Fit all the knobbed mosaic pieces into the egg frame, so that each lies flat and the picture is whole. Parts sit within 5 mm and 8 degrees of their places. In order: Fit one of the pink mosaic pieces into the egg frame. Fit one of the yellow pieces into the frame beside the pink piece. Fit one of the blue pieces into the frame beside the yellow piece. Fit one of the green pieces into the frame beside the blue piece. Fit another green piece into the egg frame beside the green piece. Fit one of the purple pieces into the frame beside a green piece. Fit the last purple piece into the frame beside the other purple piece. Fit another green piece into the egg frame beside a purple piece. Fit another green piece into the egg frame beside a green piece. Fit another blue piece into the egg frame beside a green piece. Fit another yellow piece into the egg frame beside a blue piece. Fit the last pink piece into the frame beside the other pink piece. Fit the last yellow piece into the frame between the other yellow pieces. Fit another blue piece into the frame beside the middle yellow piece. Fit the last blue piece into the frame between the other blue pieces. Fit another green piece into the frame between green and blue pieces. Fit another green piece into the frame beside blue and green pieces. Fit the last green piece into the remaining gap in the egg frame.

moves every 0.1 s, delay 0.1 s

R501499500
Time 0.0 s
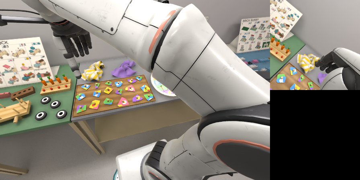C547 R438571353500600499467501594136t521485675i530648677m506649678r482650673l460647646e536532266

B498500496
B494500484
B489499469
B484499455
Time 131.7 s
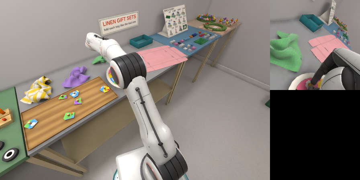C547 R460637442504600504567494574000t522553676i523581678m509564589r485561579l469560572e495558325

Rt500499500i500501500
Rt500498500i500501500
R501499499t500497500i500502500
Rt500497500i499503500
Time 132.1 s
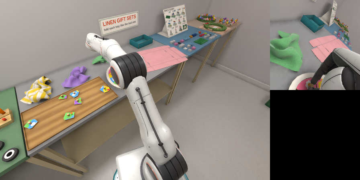C547 R460638442504600504565494575001t522551676i523583678m509564589r485561579l469560572e495558324

Rt500497500
Ri499501500m500500503r500499502l500500503
R501495499m500498510r500497509l501497507
R501490499t499499500i500501500m500499508r500498506l502495507
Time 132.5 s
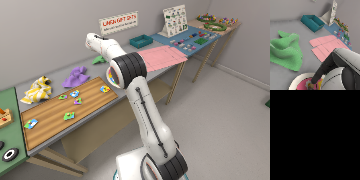C547 R460637442504600504565494575006t522548676i522586678m509563590r485560581l468559574e495558324

R501485498m500497508r501496506l501497507
R500483495500501500500m500498506r501498505l500501504
R498484487500504500500l500501504
R495488477500508500500m500500503r500500503
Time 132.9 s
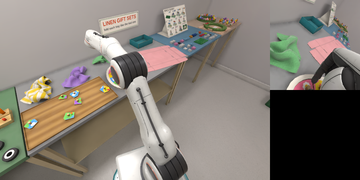C547 R460631440504600504567494574005t521547676i522587678m509560601r486556590l469556582e496556322

R492493464500513500500m499501502r500500502
R490498455500517500500m499501502r499501502l501499501
R488500450499518500500
R488500449499519500500m500501502r500501502
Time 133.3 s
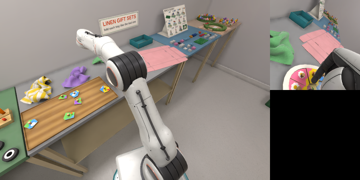C547 R456629425504600505580494559005t521547676i522587678m509560604r486556593l470556584e493552316

R488500448499520499500m500501502
R489501448498519499500
R489502448498519500500
R489502450498519500500
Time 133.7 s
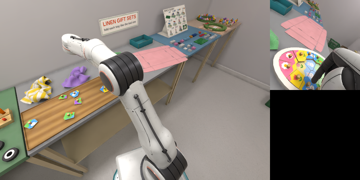C547 R451629402505600504594494534006t521547676i522587678m509561606r486557594l470555584e491550310

R490506456498516500500
R493509465498513500500
R496509477498509500500
R499508488498505500500
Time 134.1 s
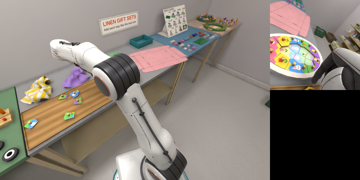C547 R447632385506600503599494512006t521547676i522587678m509561606r486557594l470555584e488550307

R501504495
R501501498
hold
hold
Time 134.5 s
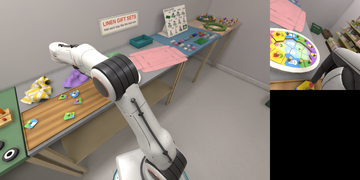C547 R447633383506600501599494510006t521547676i522587678m509561606r486557594l470555584e488551307

R501502499
R501505499
R501508499
R501509500t500501500i500498500
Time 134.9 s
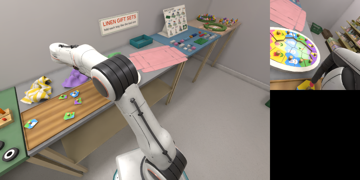C547 R447635383506600501599494510006t521547676i522587678m509561606r486557594l470555584e487551308

R501508500t500503500i501496500
R502504499i501496500
R502501499t500503500i501495500
Rt500503500i500496500
